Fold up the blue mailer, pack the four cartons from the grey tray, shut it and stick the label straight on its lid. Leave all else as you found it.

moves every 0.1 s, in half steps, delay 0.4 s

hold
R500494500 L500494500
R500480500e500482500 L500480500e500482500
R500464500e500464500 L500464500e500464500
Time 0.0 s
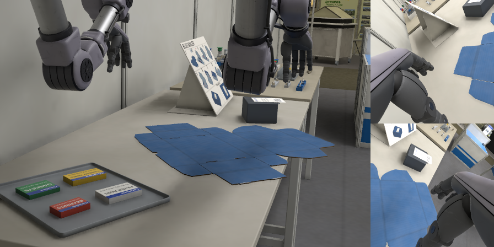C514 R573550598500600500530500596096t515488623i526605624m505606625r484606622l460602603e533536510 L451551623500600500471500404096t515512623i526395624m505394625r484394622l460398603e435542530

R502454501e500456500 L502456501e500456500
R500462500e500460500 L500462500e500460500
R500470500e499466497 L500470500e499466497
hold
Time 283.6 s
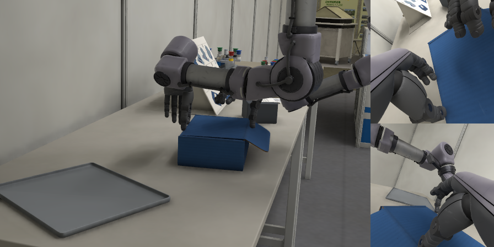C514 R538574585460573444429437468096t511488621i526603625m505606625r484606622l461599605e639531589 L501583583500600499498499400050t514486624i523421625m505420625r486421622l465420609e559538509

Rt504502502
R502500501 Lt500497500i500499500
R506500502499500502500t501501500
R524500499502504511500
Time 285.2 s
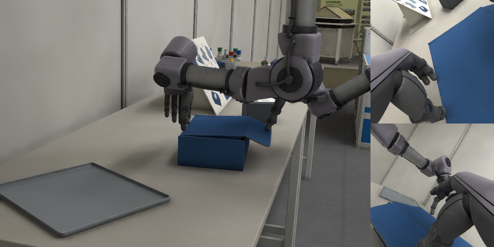C514 R551576584440567456438427471096t515488623i526603625m505606625r484606622l461599605e650523581 L501583582500600500498500400050t515486624i523421626m505420625r486421622l465420609e559538508

R484526502
R490518501t498497498 Lt501497499i500498500
Rt497495498
Rt495494497
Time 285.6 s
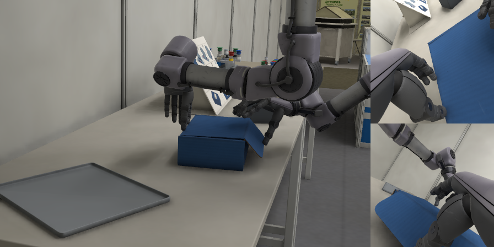C514 R550586585441567456438427471096t516489623i526603625m505606625r484606622l461599605e645526583 L501583582500600499498499400050t515486625i523421626m505420625r486421622l465420609e559538509

R493510496499500504500
Rt494493497
Rt494494498
Rt493495498
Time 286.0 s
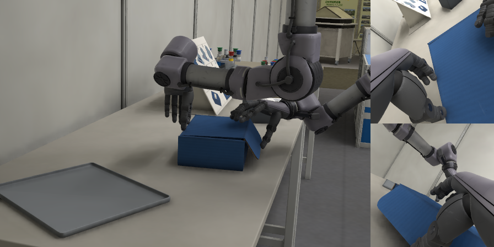C514 R548588586442569457437428471096t519492624i526603625m505606625r484606622l461599605e644527584 L502583583500600500497500400051t514486625i523421625m505420625r486421622l465420609e559538508

R494502498t494500500 Li500498500
Rt496505501
Rt497507502
Rt498510503 Lt502497501
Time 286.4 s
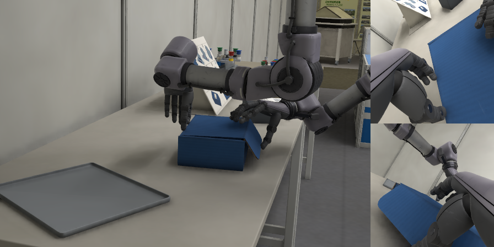C514 R548589585442569457436429471096t517487622i526603625m505606625r484606622l461600604e643527584 L501583582500600500497500400051t515486624i523421625m505420625r486421622l465420609e559538508

Rt498510503
Rt498510503
L505514496
Rt499508502 Li500499501
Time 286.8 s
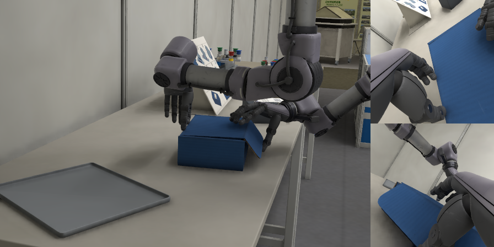C514 R548590585441568457437427471096t514486621i526603625m505606625r484606622l461600604e643528584 L501583582500600500497500400050t515486624i523420625m505420625r486421622l465420609e559538508

Rt499507501
Rt499505501 Li500500501
Rt499504500
Rt499502500
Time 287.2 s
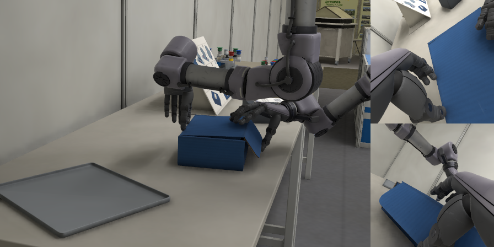C514 R548590585441568457438427471096t514488623i526604625m505606625r484606622l461600604e643528584 L501583582499600499497499400050t514485625i523420625m505420625r486421622l465420609e559538509

Rt500502500 Lt503497500
Li500500499
hold
hold
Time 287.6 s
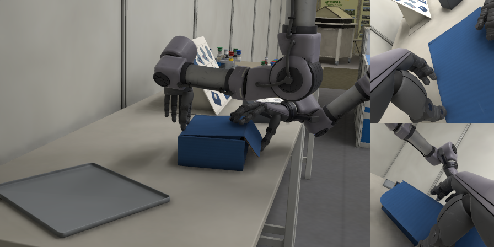C514 R548590585441568457438427471096t514490623i526604625m505606625r484606622l461600604e643528584 L501583582500600500497500400050t514486625i523420626m505420625r486421622l465420609e559538508

hold
Lt503498500
Rt500503501
hold
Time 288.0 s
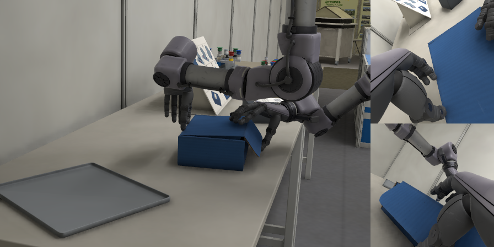C514 R548590585441568457438427471096t515489622i526604625m505606625r484606622l461601604e642528584 L501583582500600500497500400050t515485625i523420626m505420625r486421622l465420609e559538508

hold
Li500501501
Rt499504501
Lt504498500
hold
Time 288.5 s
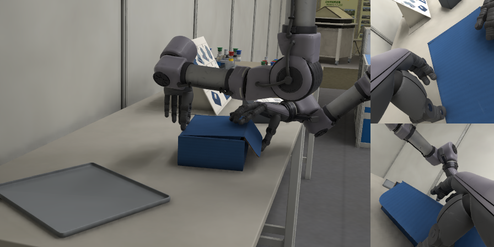C514 R548590585441568457438427471096t516489622i526604625m505606625r484606622l461601604e642528584 L501583582499600499497499400050t515486624i523420625m505420625r486421622l465420609e559538509

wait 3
Lt504497500
Rt498504501
hold
hold
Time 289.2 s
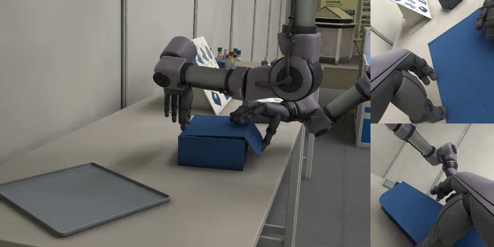C514 R548590585441568457438427471096t515489622i526604625m505606625r484606622l461601604e642528584 L501583582500600500497500400050t515486624i523421626m505420625r486421622l465420609e559538508

hold
hold
hold
Li500500499
hold
Lt504497501
hold
hold
Li500500501
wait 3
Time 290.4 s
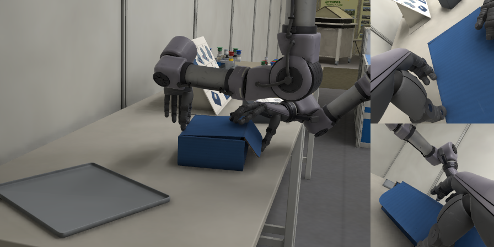C514 R548590585441568457438427471096t515489623i526604625m505606625r484606622l461601604e642528584 L501583582499600499497499400050t515485624i523421625m505420625r486421622l465420609e559538508

Lt504498500
R503498499
R508498498
R508502498
R504504501 Li500499500
R497504501t499502500
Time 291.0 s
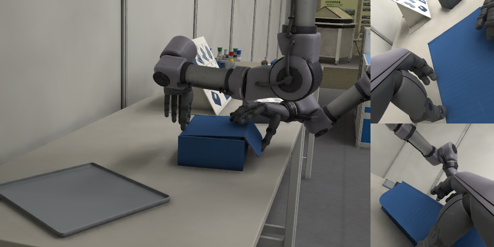C514 R548590585441568457438427471096t515489623i526604625m505606625r484606622l461601604e643528584 L501583582499600500497500400050t515485625i523421625m505420625r486421622l465420609e559538508

R494502501500498500500 Lt504498500
hold
R497498501t499502500 Li500499500
Rt499502501
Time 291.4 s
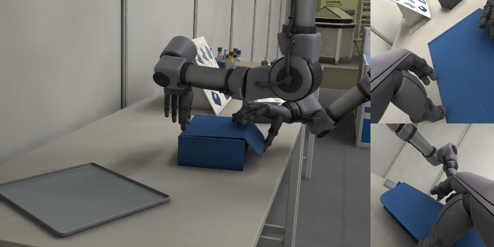C514 R549591585441568457438427471096t515491623i526604625m505606625r484606622l461601604e643527584 L501583582500600500497500400050t515485625i523421625m505420625r486421622l465420609e559538508

hold
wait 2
Rt499503500
Lt504499500
hold
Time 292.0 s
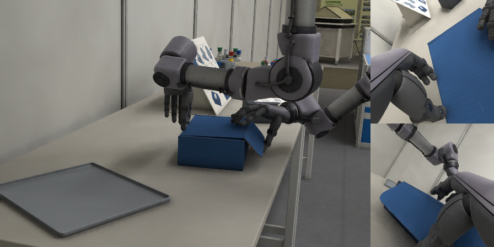C514 R549591585441568456438427471096t516490623i526604625m505606625r484606622l461601604e643528585 L501583582500600500497500400050t515485624i523421625m505420625r486421622l465420609e559538508

hold
hold
hold
hold
hold
Rt498501500 Lt504499501
Li500499501
hold
hold
hold
Li500498500
hold
hold
hold
hold
Li500498500
Lt503500500
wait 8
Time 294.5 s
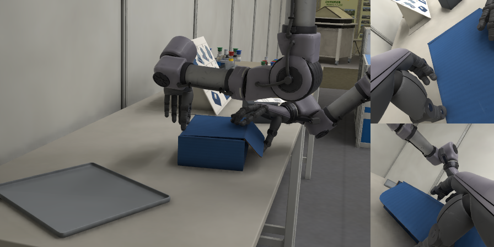C514 R549591585441568456438427471096t516491622i526604625m505606625r484606622l461601604e642528585 L501583582500600500497500400050t515486624i523421625m505420625r486421622l465420609e559538508

hold
hold
hold
hold
hold
hold
Lt502500500
hold
hold
Li500497500
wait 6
R493492500499500504500
R487486501 Lt502501501
R481482504498500503500t497502500
R476478504497500505500
R476474504t497502501
R479470503
R484470502500500500500t498503501 Li500500501
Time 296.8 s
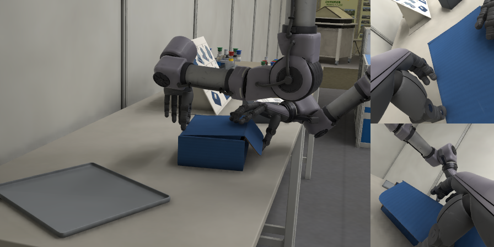C514 R547589585440567456439426471096t516490622i526604625m505606625r484606622l461601604e642528584 L501583582499600500497500400050t515486624i523420625m505420625r486421622l465420609e559538508

R487470501502500497500
R491468499503500495500
R494468498503500495500
R494470498504500493500 Lt503499501
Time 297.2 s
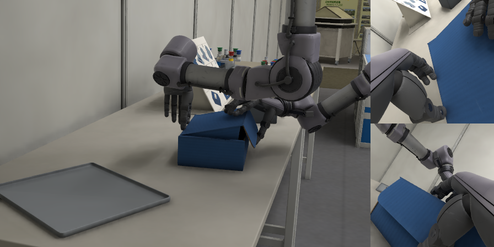C514 R543584586439565456440425472096t515488622i526604625m505606625r484606622l461601604e641528584 L501583583499600499497499400051t515486624i524419625m505420625r486421622l465420609e559538509

R491472499504500493500t500502500 Li500500499
R487476498502498494500 Lt503499500
R483480501501498496500
R477488502502500497500
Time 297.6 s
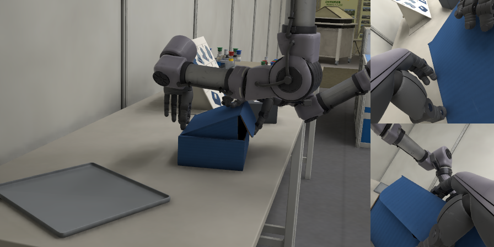C514 R542579586441569457437428471096t514490623i526604625m505606625r484606622l461601604e643527582 L501583583499600500497500400051t515486625i523420626m505420625r486421622l465420609e559538509

R478496500t499502501 Li500501500
R486498500
Rt500502501
hold
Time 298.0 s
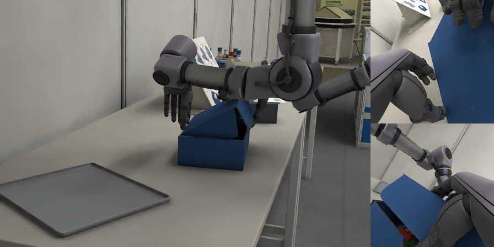C514 R539574586445573459433432469096t515491622i526604625m505606625r484606622l461601604e644526582 L501583583499600499497499400051t514486624i523420625m505420625r486421622l465420609e559538509

hold
Lt504499501
Li500501501
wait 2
Rt500503501 Lt505499500
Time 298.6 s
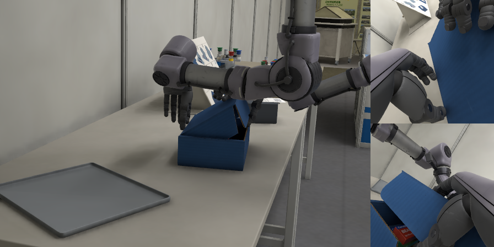C514 R536574586446573460433433469096t515489622i526604625m505606625r484606622l461601604e642527582 L501583583499600499497499400050t514486624i523421625m505420625r486421622l465420609e559538509

hold
hold
hold
Li500500499
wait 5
Lt505499501
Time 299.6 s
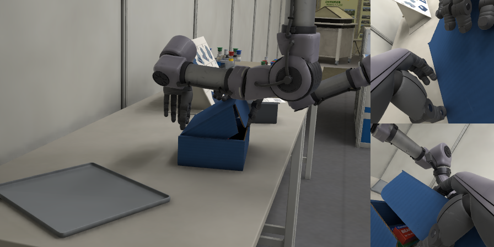C514 R536574586446573460433433469096t515489623i526604625m505606625r484606622l461601604e642527582 L501583583499600499497499400050t515486624i523421625m505420625r486421622l465420609e559538509

Rt499502500
hold
hold
hold
Rt500502500
Rt500502501
hold
Lt505500500
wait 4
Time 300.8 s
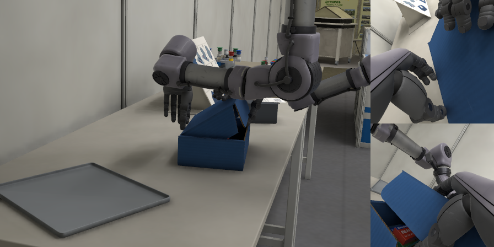C514 R536573586445573460433433469096t516490623i526604625m505606625r484606622l461601604e642527582 L501583583499600499497499400050t515486624i523421625m505420625r486421622l465420609e559538509

Rt499503500 Li500499501
hold
hold
Rt499501500
hold
hold
hold
hold
Li500500499
hold
Lt505500501
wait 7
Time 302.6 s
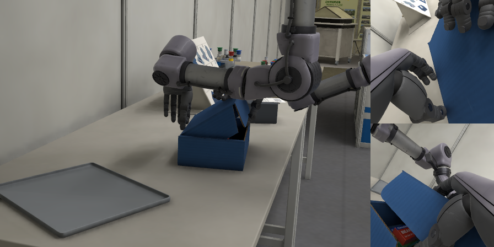C514 R536573586445573459433433469096t515491623i526604625m505606625r484606622l461601604e642527582 L501583583499600499497499400050t515486624i523421625m505420625r486421622l465420609e559538509

hold
R494504498506498487500
R487506498512498474500
R484506499513498470500
R488508497510498471500
R491510496508498469500
R493514496509498468500
R496516495511498472500
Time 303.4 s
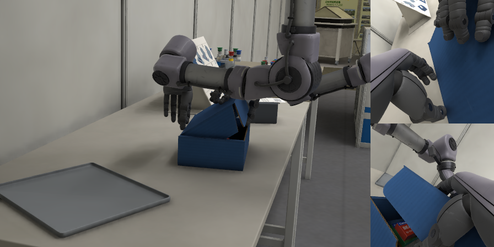C514 R535575586455582463426443465096t516491623i526604625m505606625r484606622l461601604e641528582 L501583583499600499497499400050t515486625i523421625m505420625r486421622l465420609e559538509

R501516496511500476500i499494503
R504514498508500484500i499493503m500498501
Rt498503501i499493503
hold
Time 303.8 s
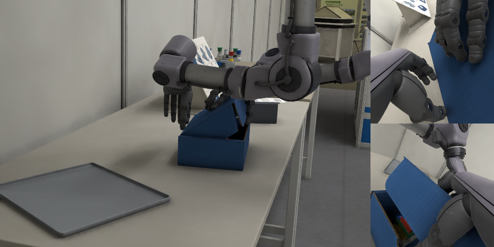C514 R533577586474591469416463461096t516489622i527611622m505608625r484606622l461601604e637530583 L501583583499600499497499400050t515486625i523421625m505420625r486421622l465420609e559538509

hold
hold
Rt497504501
Lt504501500
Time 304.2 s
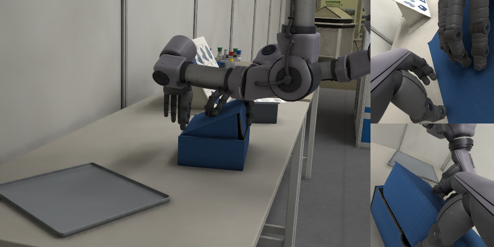C514 R534579585482594472413471460096t516489622i526607624m505607625r484606622l461601604e635530582 L501583582499600499497499400050t515485625i523421625m505420625r486421622l465420609e559538509

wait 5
Ri500498501
hold
Rt497504500 Lt504501501
hold
R500500500
hold
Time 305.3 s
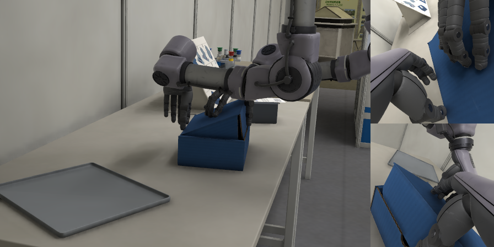C514 R534579585482595473413472460096t516489623i526605624m505606626r484606622l461601604e635530582 L501583582499600499497499400050t515486624i523421625m505420625r486421622l465420609e559538509

hold
hold
hold
hold
hold
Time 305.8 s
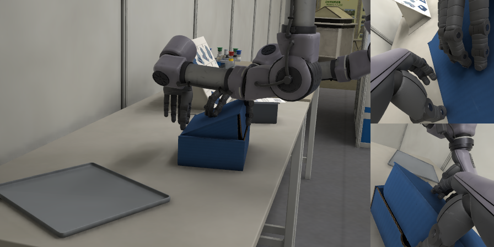C514 R534579585482595473413472460096t515489622i526606624m505606625r484606622l461601604e635530582 L501583582499600499497499400050t515486624i523421625m505420625r486421622l465420609e559538509

hold
Rt498503501i500496501
hold
hold
hold
Rt499504501
Rt499503501 Lt503502501
Rt499503500
hold
Lt503502500
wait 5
Ri500495501
Ri499494502
Ri499493502
Ri499492502
Ri499491502
Ri499491503
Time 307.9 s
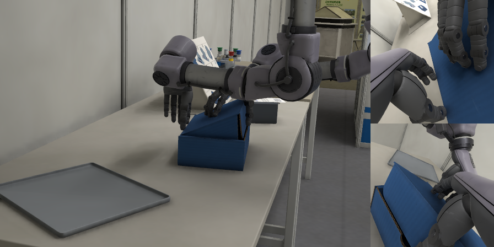C514 R533579585482595473413472460096t515490622i526606624m505606626r484606622l461601604e634530582 L501583583499600499497499400050t515486624i523421625m505420625r486421622l465420609e559538509

Ri499490503
Ri499488503
Lt504501501
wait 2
R504502501
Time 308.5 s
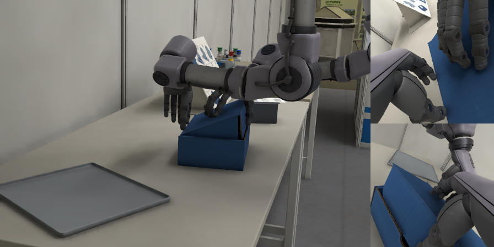C514 R533579585482594473413472460096t515490622i526603625m505606626r484606622l461601604e634530582 L501583583499600499497499400050t515486624i523421625m505420625r486421622l465420609e559538509

hold
R507502500
R513504499504498498500
R523508501507498497500 Lt503502500
R531514504506500499500
R536518507504502501500t500498501
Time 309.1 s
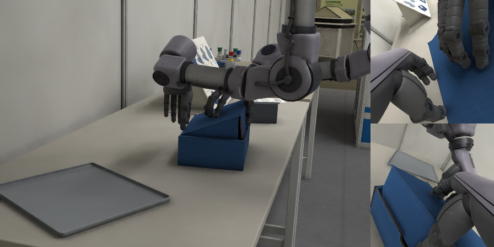C514 R533579585482594473413472460096t515490622i525600626m505606626r484606622l461601604e635530582 L501583582499600499497499400050t515485625i523421625m505420625r486421622l465420609e559538509

R538520508504502501500t501496501i500499500
R537520505504500501500i500500499
R534520503504500501500i500501500 Li500500501
R531520501504500501500i500499500
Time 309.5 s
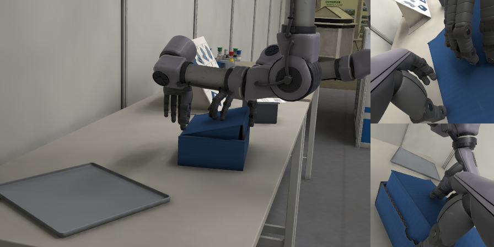C514 R537580586483595476413474459093t514492623i525594627m505606626r484606622l461601604e638529582 L501583583499600499497499400050t516486624i523421625m505420625r486421622l465420609e559538509

R526516500504502501500i500497501 Lt502501501
R522514500503502502500i500498500
R516514498i500499500 Li500499500
R508510498
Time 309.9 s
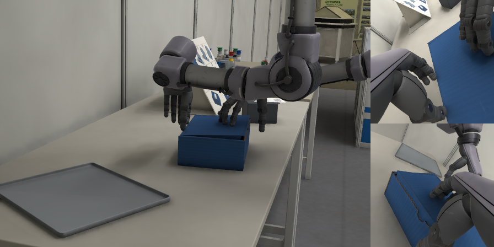C514 R544584588482596478413474459096t515489623i525595627m505606626r484606622l461601604e645526583 L501583583499600499497499400051t516486624i523421625m505420625r486421622l465420609e559538509

R504506498i500498501
Lt502500500
Li500499500
Ri500499500
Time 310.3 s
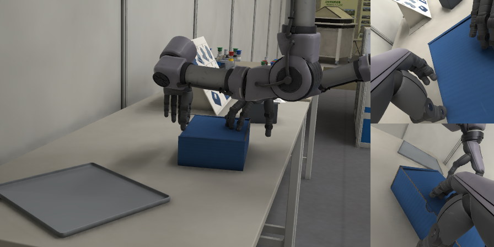C514 R548587588480596481413474459096t515488623i525596627m505606626r484606622l461601604e648524583 L501583583499600500497500400050t516486625i523421626m505420625r486421622l465420609e559538508

Ri500500499 Lt501500500
Ri500501499
hold
Li500498500
Rm500499500
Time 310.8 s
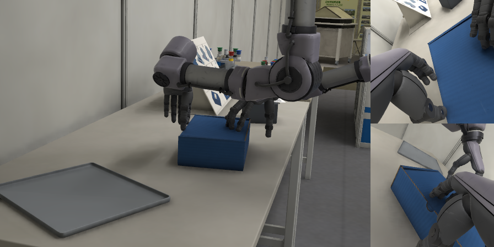C514 R549588588479596481413473459096t515488623i525596627m505607625r484606622l461601604e648524583 L501583583499600500497500400050t516486624i523421625m505420625r486421622l465420609e559538508

Ri500499501
Ri500498501
Ri500497501
hold
Lt501499501
Ri500498500m500498501
hold
Lt501500500
Ri500497501
Ri500496501
hold
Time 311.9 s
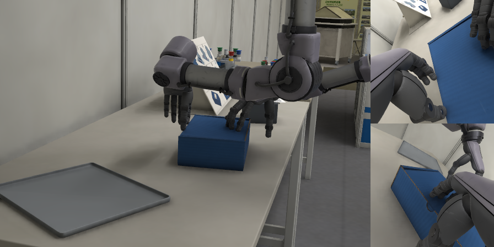C514 R549588588479596481413473459096t515488623i525597626m505607625r484606622l461601604e648524583 L501583582499600499497499400050t515486625i523420625m505420625r486421622l465420609e559538508

Ri500498500 Li500499501
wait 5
Lt500499500i500499500
Ri500497501m500498500
hold
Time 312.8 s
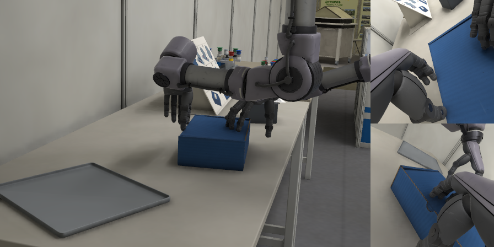C514 R549588588479596481413473459096t515488623i525597626m505606625r484606622l461601604e648524582 L501583583500600500497500400050t515486624i523421626m505420625r486421622l465420609e559538508

hold
Ri500496501 Li500499500
hold
Ri500497500
hold
Ri500498500m500498501 Li500499500
hold
hold
Ri500497501
Li500499500
Ri500496501
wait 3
Lt501499501
hold
Ri500497500
hold
Ri500497501 Li500501500
Ri500498501 Li500501500
Lt501499500
hold
Ri500498500
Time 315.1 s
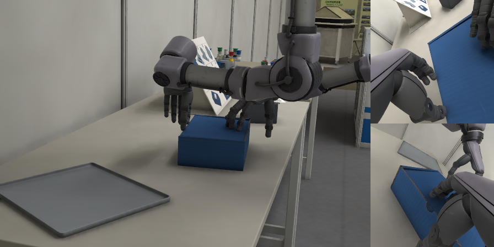C514 R549588588479596481413473459096t515488623i525596627m505606625r484606622l461601604e648524582 L501583582499600499498499400050t515485625i523420625m505420625r486421622l465420609e559538509

Ri500499500
Rm500498500
Lt501499500
hold
Ri500499500m500498500
hold
Lt501499500
Ri500499500
Rm500498501
hold
Lt501498500
Ri500498501
hold
Ri500497501
hold
Ri500498500
Li500501501
Ri500499500m500498501
Ri500498501
Ri500497501
Ri500498500
Ri500499500
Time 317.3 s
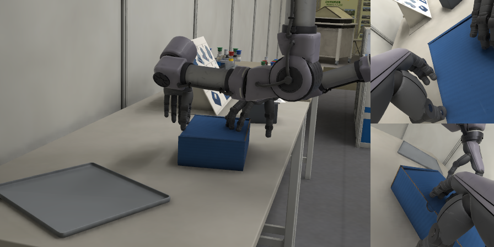C514 R549588588479596481413473459096t515488623i525597626m505607625r484606622l461601604e648524582 L501583583500600500498500400051t515486624i523421626m505420625r486421622l465420609e559538508

Rm500498500 Lt501497500
R503484499t500509502m500496500r500496500l501497502 L508498495t500496500i500505500m500504500r500504500l501504500
R503448499t500512501i500497499m500493499r501493500l501494503 L508468495t500493500i499508499m500507500r501507500l502508500
R500418500t500515501i500494499m500491500r501490500l502492504 L503438499t500491500i499508499m500510500r501510500l502511500
R497410501t500512500i499493499m500490500r501490500l502491504 L497426501t500490500i499507500m500505500r500506500l501506500
R507432497494494501500t500511500i499492499m500489500r501489500l502491503 L474450507500496500500t500497500m500505500r501506500l501505500
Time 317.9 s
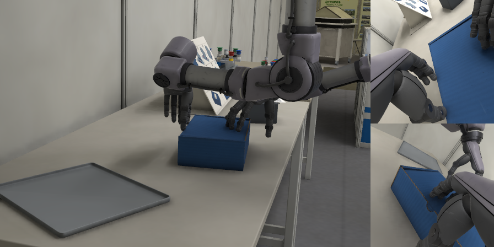C514 R549587588479596481413473459096t515488623i525597627m505606626r484606622l461601604e648524582 L501583582500600500497500400050t515485624i523421626m505420625r486421622l465420609e559538508

R523474494487486506500t500511500i499491500m500489500r501489500l502490502 L431490517498488499500t500497500i500504500m500504500
R531500496482482510500t500511500i499490500m500489500r501489500l502490501 L397514526498482499500t500495499i500504499m500503499
R531508501479484510500t500512500i499489500m500489500r501489500l502490500 L387518526500480500500t502479494i499511497m500506498
R534508506479486510500t500510500i499489500m500489500r501489500l502491499 L388514522500478500500t500499500i500501500m500501500
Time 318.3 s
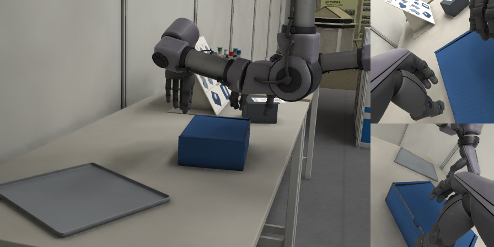C514 R549570588480596481413474459072t515505624i524589626m505595625r485595622l463591608e652522583 L501570582499600500498500400031t515475624i522430626m505429626r487430622l467430609e558538509

R534506513481488511500t500507500i500495500m500489500r501489500l502492499 L384508517500476500500t500497500i500502500m500502500
R533504522483492511500t500502500i500495500m500495500r500495500l501497500 L382502516501476503500t499510503i500494501m500498501
R530502527483494511500t500502500m500495500r500495500l501497500 L382496511501476503500
R530502534482496512500t500502499i500496499m500499499 L407494506502480501500
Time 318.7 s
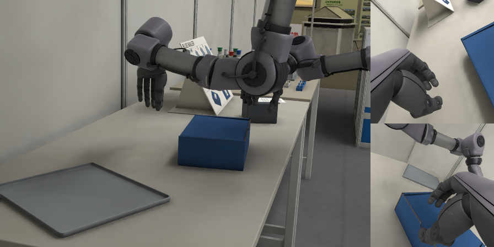C514 R555569586477592468419464453049t515516624i523579626m505583625r486583622l465580610e656521590 L483572587501600499509499400019t516469623i522436625m505433625r487433622l468432609e541537513

R526502541485500512500t501512497i499492498m500496499 L457496500501490503500
R529502547488504511500t500499500i500499500m500499500
R529502555488506511500t500505499i500498500m500498500
R524502561490508512500t499494502i500504501m500500501
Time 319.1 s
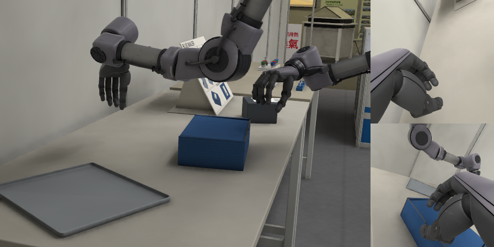C514 R563569591472583452427449454034t515523624i523571626m505573625r487572622l467572609e661519600 L454572590501600500528499404023t515471624i522434625m505434625r487433622l468432609e522532517

R524502566490510512500
R525502571492514512500
R523502577495516511500
R523504582498518511500i500501500
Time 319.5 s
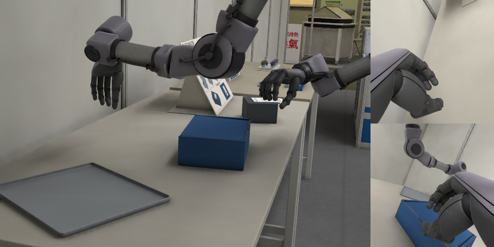C514 R568569602463575445431438463026t515527623i522567625m505570625r487571622l467571609e665517610 L452572590500600500531500405024t515472624i522433625m505433625r487433622l468432609e519530518

R524504587499520509500
R526502596501522510500
R527500601503524509500
R527500604506524509500
